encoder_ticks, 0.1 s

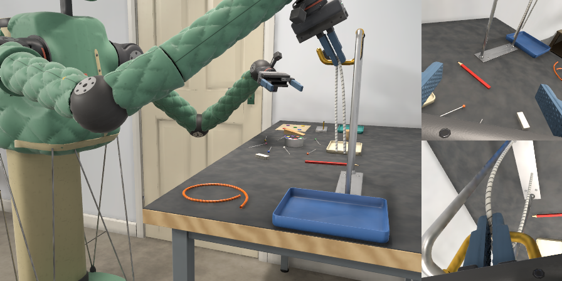R joints 78 14 -47 78 -121 95 -49, 977 28 323, 40 31 -86, -90 -6 -44, 5. L joints 3 53 18 125 -95 53 -14, 683 438 224, 76 -59 -27, -60 -80 4, 110. Torso joints 620. Camera 1230 -887 318, -54 82 -20, 84 55 0
2937,2207,1515,2931,672,3128,1494,5,2077,2652,2256,3473,970,2651,1891,110,620

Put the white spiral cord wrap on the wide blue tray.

2953,2210,1527,2945,681,3157,1486,0,2077,2653,2257,3474,970,2652,1892,110,619
